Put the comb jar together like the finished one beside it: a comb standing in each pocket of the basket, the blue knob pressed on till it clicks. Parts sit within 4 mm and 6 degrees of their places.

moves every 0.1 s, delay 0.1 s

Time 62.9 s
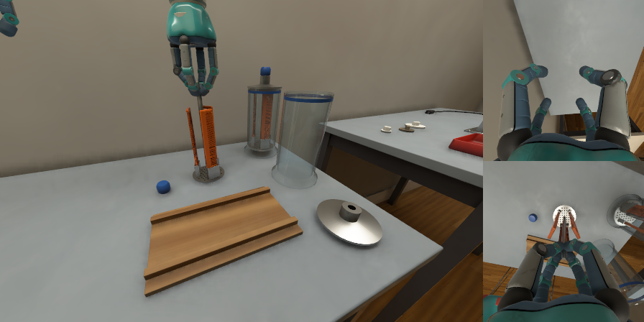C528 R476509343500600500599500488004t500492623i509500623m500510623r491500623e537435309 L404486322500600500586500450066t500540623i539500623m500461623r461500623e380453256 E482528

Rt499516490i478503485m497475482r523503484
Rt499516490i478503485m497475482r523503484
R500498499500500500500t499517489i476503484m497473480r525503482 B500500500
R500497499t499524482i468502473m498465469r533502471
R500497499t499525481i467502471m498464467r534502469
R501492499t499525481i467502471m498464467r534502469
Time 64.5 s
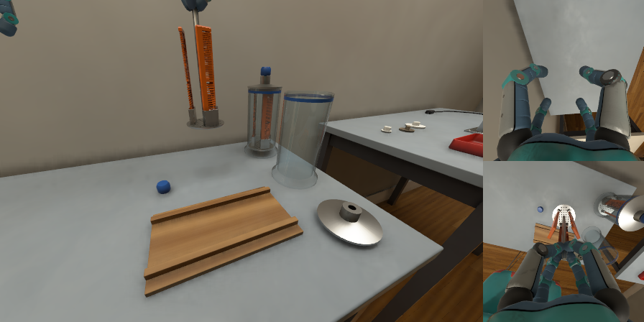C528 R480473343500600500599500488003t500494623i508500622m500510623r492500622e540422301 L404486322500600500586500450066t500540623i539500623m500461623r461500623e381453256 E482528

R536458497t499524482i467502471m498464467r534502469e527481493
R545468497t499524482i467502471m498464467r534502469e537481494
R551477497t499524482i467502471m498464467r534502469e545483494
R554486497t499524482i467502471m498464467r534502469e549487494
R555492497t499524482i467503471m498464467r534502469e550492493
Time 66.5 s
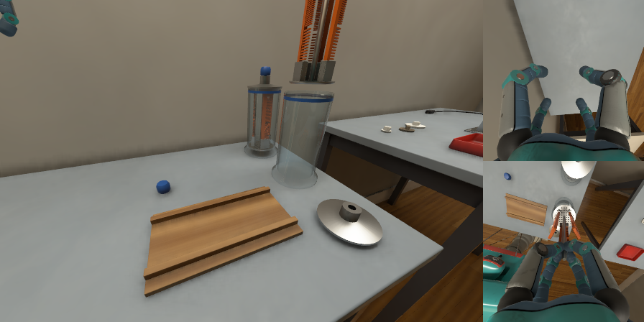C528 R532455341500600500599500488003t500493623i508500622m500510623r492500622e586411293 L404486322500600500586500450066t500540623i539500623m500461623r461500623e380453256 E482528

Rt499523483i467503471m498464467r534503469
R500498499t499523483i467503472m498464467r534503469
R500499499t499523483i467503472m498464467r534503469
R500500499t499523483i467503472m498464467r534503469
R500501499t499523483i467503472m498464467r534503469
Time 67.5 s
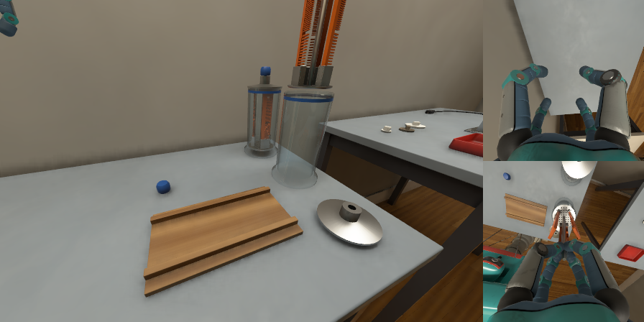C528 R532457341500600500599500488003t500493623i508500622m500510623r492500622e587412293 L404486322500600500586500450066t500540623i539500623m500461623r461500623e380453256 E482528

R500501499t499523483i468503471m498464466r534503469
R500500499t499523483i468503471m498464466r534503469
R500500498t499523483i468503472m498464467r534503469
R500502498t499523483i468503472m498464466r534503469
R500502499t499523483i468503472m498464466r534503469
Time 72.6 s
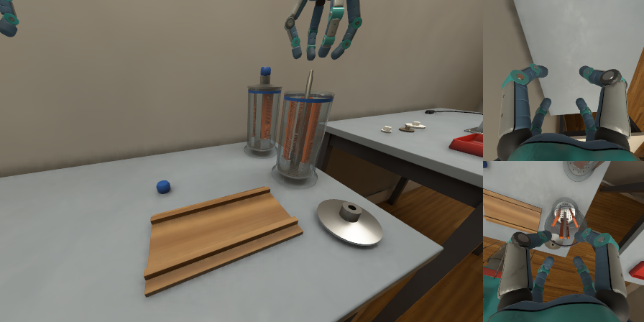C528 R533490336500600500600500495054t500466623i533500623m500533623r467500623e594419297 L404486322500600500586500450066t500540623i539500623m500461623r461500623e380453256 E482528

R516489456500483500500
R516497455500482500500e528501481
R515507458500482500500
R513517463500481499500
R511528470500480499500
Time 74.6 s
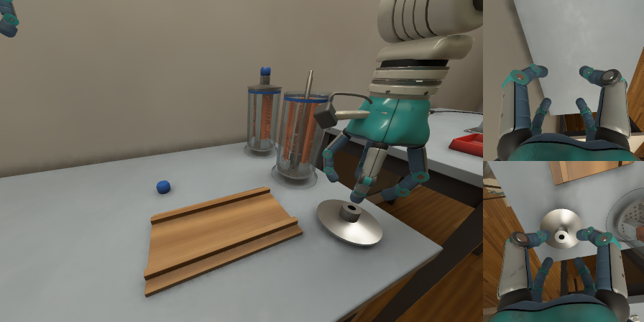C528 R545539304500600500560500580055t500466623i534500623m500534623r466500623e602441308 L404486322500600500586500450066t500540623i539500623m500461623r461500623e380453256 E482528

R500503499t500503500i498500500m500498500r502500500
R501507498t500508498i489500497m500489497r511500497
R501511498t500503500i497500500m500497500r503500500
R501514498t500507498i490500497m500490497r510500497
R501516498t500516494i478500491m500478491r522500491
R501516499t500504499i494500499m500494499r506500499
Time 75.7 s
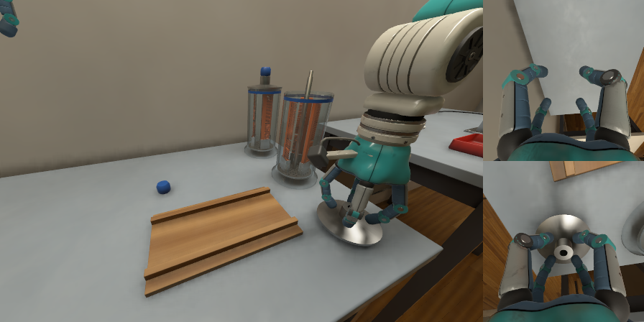C528 R545553303500600500560500580044t500471623i528500623m500528623r472500623e599451314 L404486322500600500586500450066t500540623i539500623m500461623r461500623e380453256 E482528

hold
hold
R501498499
Rt500505500i495500500m500495500r505500500
R500500499t500513500i487500500m500488500r513500500
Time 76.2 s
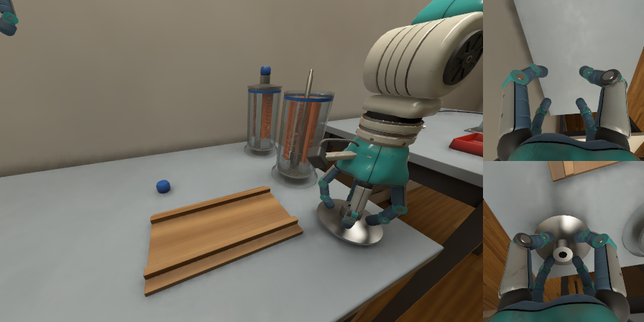C528 R545553303500600500560500580046t500470623i529500623m500530623r471500624e600452313 L404486322500600500586500450066t500540623i539500623m500461623r461500623e380453256 E482528

R500500499t500513500i487500500m500488500r513500500
Rt500504499i494500498m500494498r507500498
Rt500512494i482500491m500482491r518500491
Rt500521488i471500481m500471482r529500481
Rt500526483i465500474m500466476r535500474
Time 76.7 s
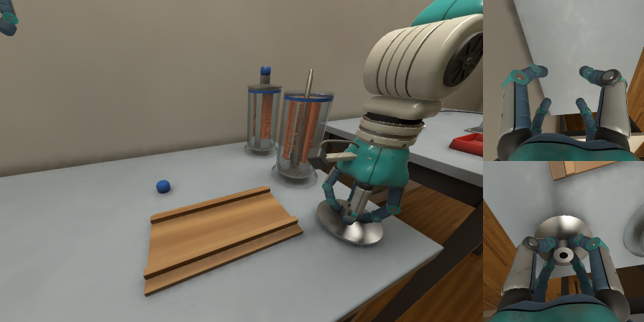C528 R545553303500600500560500580022t500482622i518500622m500518622r482500623e600453314 L404486322500600500586500450066t500540623i539500623m500461623r461500623e380453256 E482528

hold
hold
Rt500524484
hold
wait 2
R500492499
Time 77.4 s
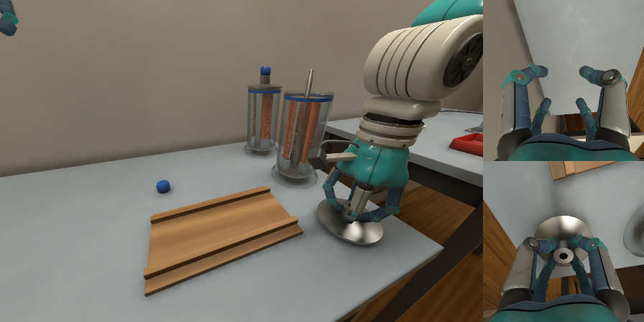C528 R545553303500600500560500580021t500483622i517500622m500517622r483500622e600453314 L404486322500600500586500450066t500540623i539500623m500461623r461500623e380453256 E482528

R500484499500501500500
R500473499500502500500
R500463499500503500500
R500451499500506500500e515472480
R500443499500508500500e518470475
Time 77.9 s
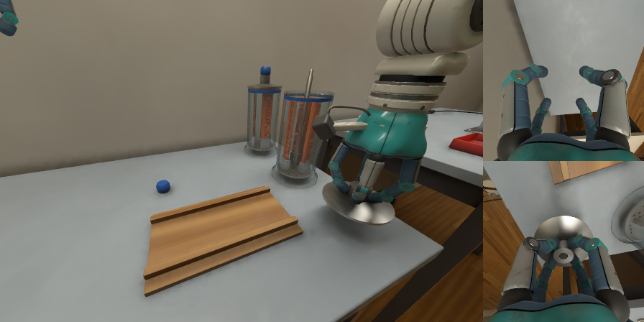C528 R545537303500600500564500577021t500483622i517500622m500517622r483500622e605443307 L404486322500600500586500450066t500540623i539500623m500461623r461500623e380453256 E482528

R500439499500509500500e519472472
R501438499500510500500e518477472
R499438502500511500500e514481475
R498439505500512500500e509484479
R496442511500511500500e503486486
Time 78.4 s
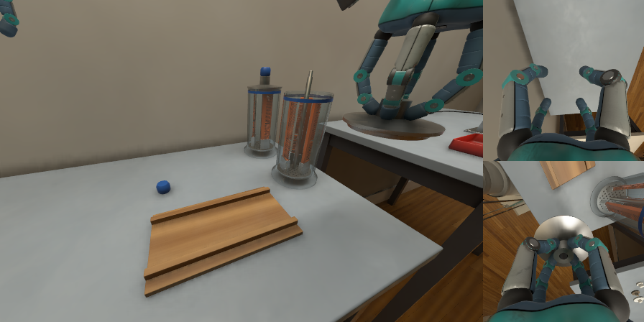C528 R544505304500600501578499563021t500483622i517500622m500517622r483500622e614431293 L404486322500600500586500450066t500540623i539500623m500461623r461500623e380453256 E482528

R494448517500510500500e496486493
R491459524500510500500
R489470531500509500500
R486482538500508500500
R485491543501507500500
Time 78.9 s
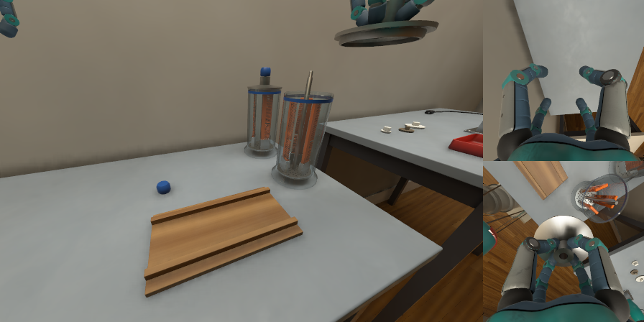C528 R539486319500600500588500548021t500483622i517500622m500517622r483500622e607426294 L404486322500600500586500450066t500540623i539500623m500461623r461500623e380453256 E482528

R485497544501507500500
R486500540501506500500e473499516
R489503532501504500500e477500513
R492505523501502500500e483502511
R496506512
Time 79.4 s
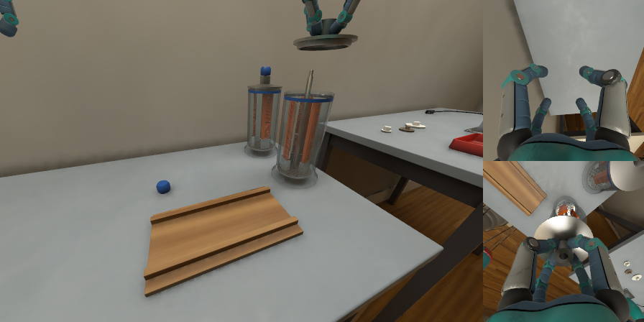C528 R532487339500600501592499540021t500483622i517500622m500517622r483500622e595426302 L404486322500600500586500450066t500540623i539500623m500461623r461500623e380453256 E482528

R499507504500501500500
R500505500
R500502499i467499475m500468477r534499474
hold
Ri467499475r534499474
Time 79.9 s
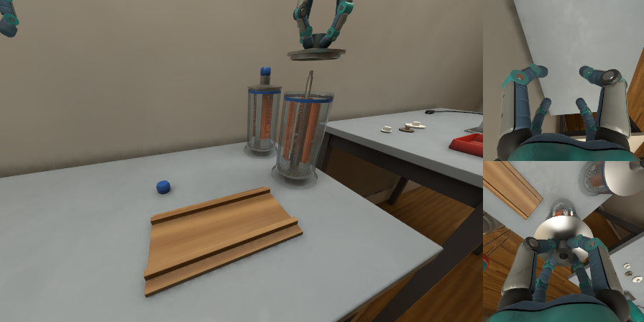C528 R532490340501600501592499539021t500483622i517500622m500517622r483500622e594427303 L404486322500600500586500450066t500540623i539500623m500461623r461500623e380453256 E482528

Ri467499475r534499474
Ri467499475r534499474
Ri467499475r534499474
Ri467499475r534499474
R500499499i467499475r534499474
R501503499i467499475r534499474
R501507499499500501500i467498475r534498474
R501506499i467498475r534498474
R500504499i467498475r534498474
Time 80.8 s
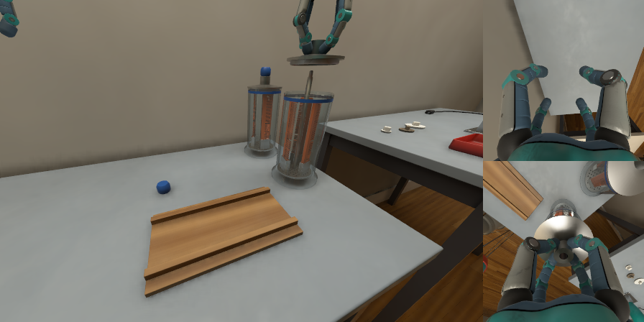C528 R532493340500600500592500539021t500483622i517500622m500517622r483500622e595428304 L404486322500600500586500450066t500540623i539500623m500461623r461500623e380453256 E482528

R500503499i467498475r534498474
R500504499i467498475r534498474
R501506499i467498475r534498474
R500507499t500524483i467498475r534498474
R500507499i467498475r534498474
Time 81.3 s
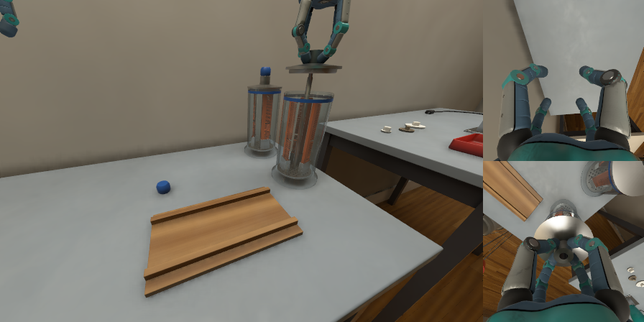C528 R532496340500600500592500539021t500484622i517500622m500517622r483500622e595429305 L404486322500600500586500450066t500540623i539500623m500461623r461500623e380453256 E482528

R500507499501500499500i467498475r534498474
R500508499503500499500t500524484i467498475r534498474
R500508499504500499500i467498475r534498474
R501507499504500498500i467498475r534498474
R501506499505500498500i467498475r534498474
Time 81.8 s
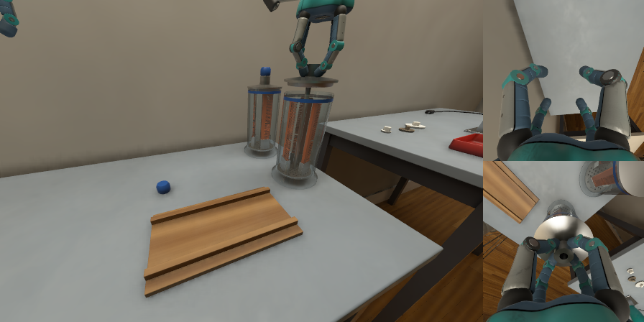C528 R532501340501600504592497539021t500484622i517500622m500517622r483500622e594430306 L404486322500600500586500450066t500540623i539500623m500461623r461500623e380453256 E482528

R500504499504500499500i467498475r534498474
R500503498502500499500i467498475r534498474
R500502497i467498475r534498474
R499500496i467498475r534498474
R498499495i467498475r534498474
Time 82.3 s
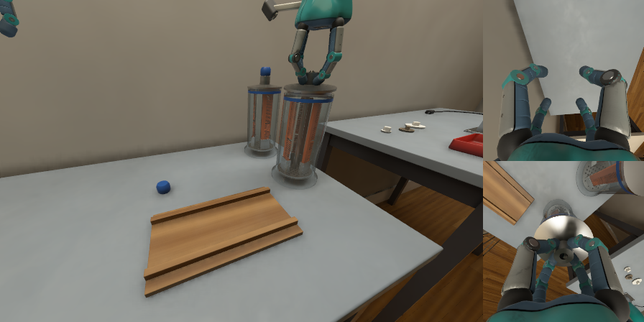C528 R532504340504600508592493539021t500484622i517500622m500517622r483500622e594430306 L404486322500600500586500450066t500540623i539500623m500461623r461500623e380453256 E482528

R498499495499500501500i467498475r534498474
R499499496498500502500i467498475r534498474
R500499497496500502500i467498475r534498474
R500500499495500502500i467498475r534498474
R501501501496500502500i467498475r534498474
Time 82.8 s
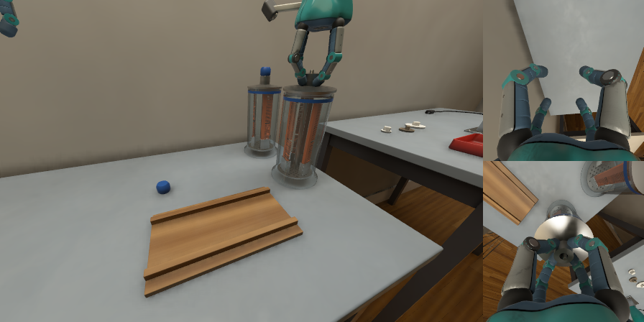C528 R531505339501600505592497539021t500484622i517500622m500517622r483500622e594431306 L404486322500600500586500450066t500540623i539500623m500461623r461500623e380453256 E482528

R501502501497500501500i467498475r534498474
R501502501497500501500i467498475r534498474
R501501502i467498475m500468478r534498474e498500501
Ri467498475r534498474
R501500500i467498475r534498474
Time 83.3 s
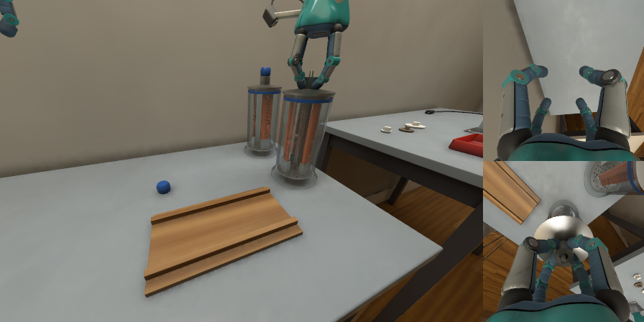C528 R532506340500600500592500539021t500484622i517500622m500517622r483500622e594432307 L404486322500600500586500450066t500540623i539500623m500461623r461500623e380453256 E482528

Ri467498475r534498474
Ri467498475r534498474
Ri467498475r534498474
Ri467498475r534498474
Rt500519489i473498483m500474485r527498482
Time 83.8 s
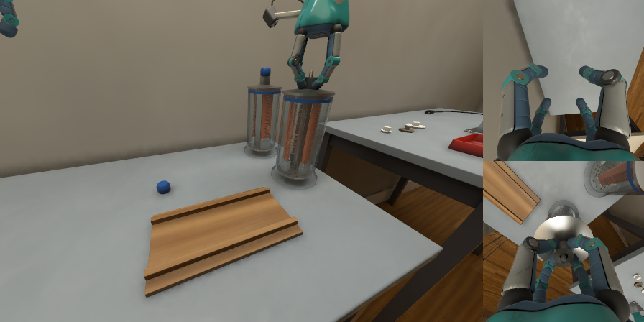C528 R532506340500600500592500539021t500484622i517500622m500517622r483500622e594432307 L404486322500600500586500450066t500540623i539500623m500461623r461500623e380453256 E482528

Rt500507497i490499496m500490496r510499496
R501499499t500499500i501500500m500501500r499500500
R501498499t500498500i502500500m500502500r498500500
R501497499t500497500i502500500m500503500r498500500
R500493499t500497500i503500500m500503500r497500500
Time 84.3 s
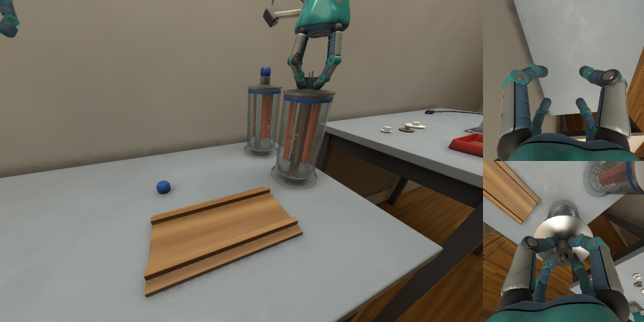C528 R532506340500600500592500539027t500480622i520500623m500520622r480500623e594432307 L404486322500600500586500450066t500540623i539500623m500461623r461500623e380453256 E482528

R500486499t500488500i513500500m500512500r487500500
R500475499t500487500i513500500m500512500r487500500
R498467499i511500500m500510500
R492466498m500506500r495500500
R486471496t500498501m500503501
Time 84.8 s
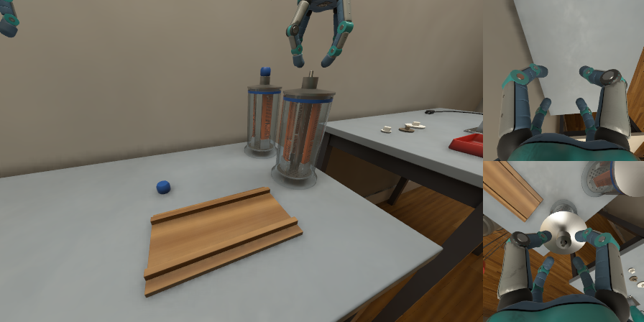C528 R531495340499600500592500539052t500467623i532500623m500532622r468500623e594429305 L404486322500600500586500450066t500540623i539500623m500461623r461500623e380453256 E482528

R477483495e480490501
R468496493r499500500
R459510492
R453521491
R451529491
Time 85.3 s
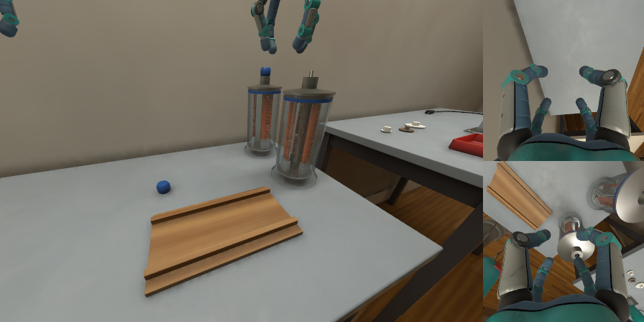C528 R512494337500600500592500539055t500466623i534500623m500534623r466500623e578426309 L404486322500600500586500450066t500540623i539500623m500461623r461500623e380453256 E482528

R451533490e453511511
R451535490e451514509
R452536490e451518507
R452536490
R452536490
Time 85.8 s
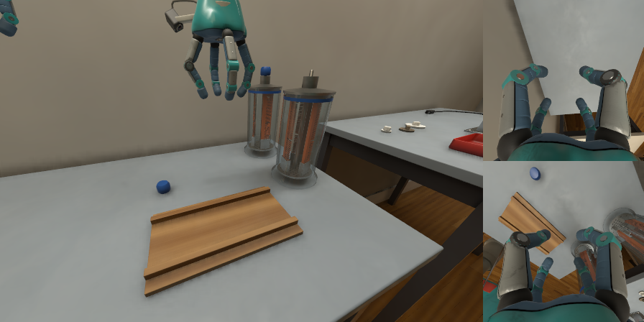C528 R485513332500600500592500539055t500466623i534500623m500534623r466500623e551435313 L404486322500600500586500450066t500540623i539500623m500461623r461500623e380453256 E482528

R452536491
R453536491
R456535491
R461533492e457532488
R469529494501500500500e465529487
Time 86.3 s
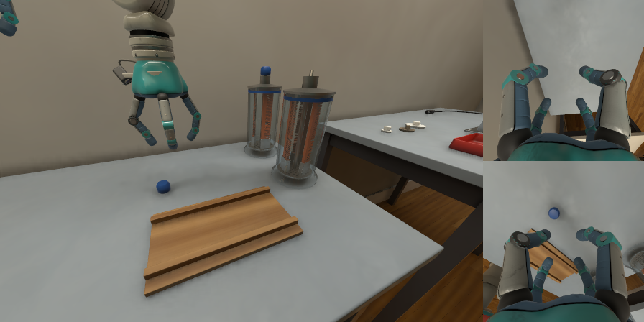C528 R460533327500600500592500539055t500466623i534500623m500534623r466500623e526453310 L404486322500600500586500450066t500540623i539500623m500461623r461500623e380453256 E482528

R478524495
R489517497
R496511499
R500506500
R501502499
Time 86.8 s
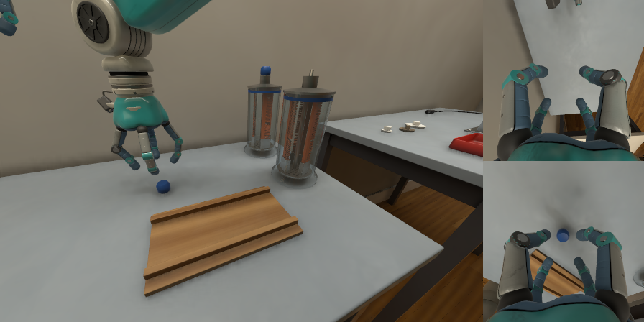C528 R454543326500600500592500539055t500466623i534500623m500534623r466500623e519462307 L404486322500600500586500450066t500540623i539500623m500461623r461500623e380453256 E482528

R501500499
hold
hold
R500498500
hold
R500499499t500505500i497500501m500496500r504500501
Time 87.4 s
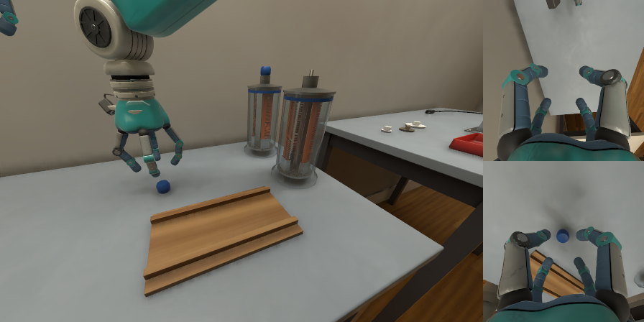C528 R454543326500600500592500539055t500466623i534500623m500534623r466500623e519462308 L404486322500600500586500450066t500540623i539500623m500461623r461500623e380453256 E482528

R500502498t500505499i495500499m500494499r505500499
R501506498t500514495i481500494m500481494r519500494
R501510499t500504499i496500499m500496499r505500499
R501513498t500498501i503500501m500503501r497500501
R502515498i507500503r492500503
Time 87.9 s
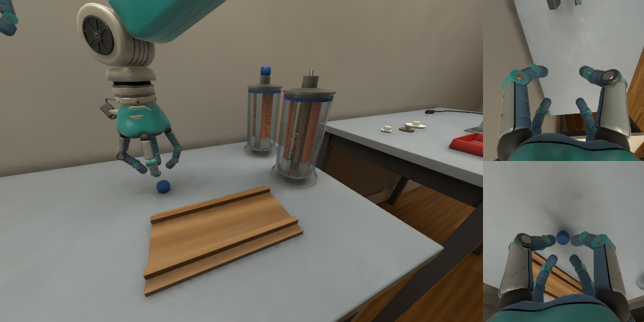C528 R454547326500600500592500539035t500475621i524500621m500523621r477500621e519465308 L404486322500600500586500450066t500540623i539500623m500461623r461500623e380453256 E482528

R502514498
R501513498m500502501r498500501
R501512498
R501509499t500499500
R501505499
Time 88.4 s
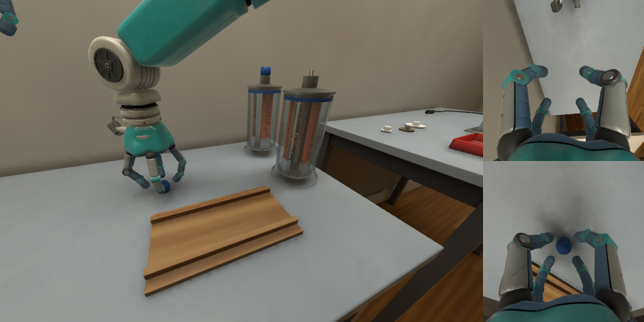C528 R455555325500600500592500539046t500471623i529500623m500530623r470500623e518470308 L404486322500600500586500450066t500540623i539500623m500461623r461500623e381453256 E482528

R500501499
hold
hold
hold
R500499500t500508500i492500500m500491500r509500500
Rt500511500i488500500m500488500r512500500
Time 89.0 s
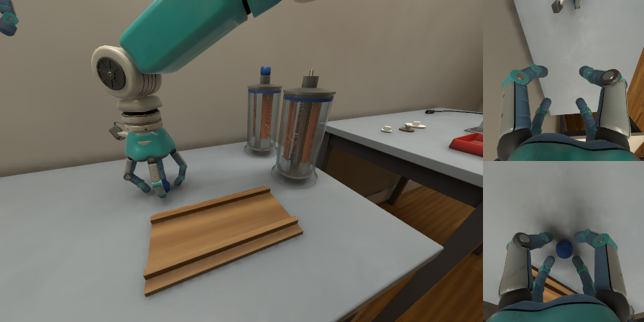C528 R455556325500600500592500539043t500472623i528500623m500528623r472500623e518470307 L404486322500600500586500450066t500540623i539500623m500461623r461500623e380453256 E482528

Rt500511500i488500500m500487500r513500500
R501499499t500504499i493500498m500493498r507500498
Rt500514493i479500489m500478488r522500488
Rt500525483i465500474m500465473r535500473
Rt500530477i460500463m500460463r541500463
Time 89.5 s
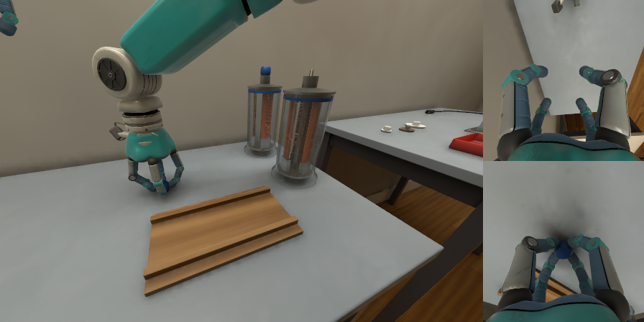C528 R455556325500600500592500539022t500482622i518500622m500517622r483500622e518470308 L404486322500600500586500450066t500540623i539500623m500461623r461500623e380453256 E482528

Ri460500465m500461465r540500465
Rt500529479i461500466m500461466
Rt500528480
hold
R500497500
R500492500
R501486500
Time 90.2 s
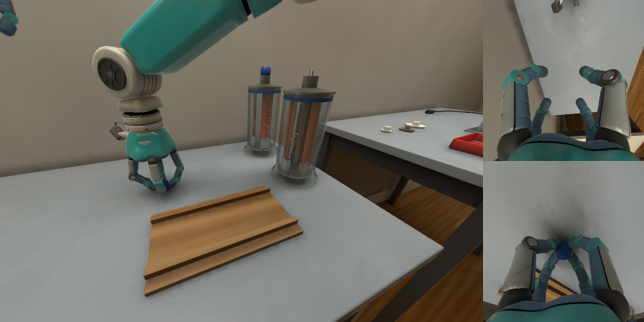C528 R455555325500600500592500539020t500483621i517500621m500517622r483500622e518470308 L404486322500600500586500450066t500540623i539500623m500461623r461500623e380453256 E482528

R507479505e506483504
R514473511e514478508
R523467520e522475512
R530465526e529476514
R534464531e531478514
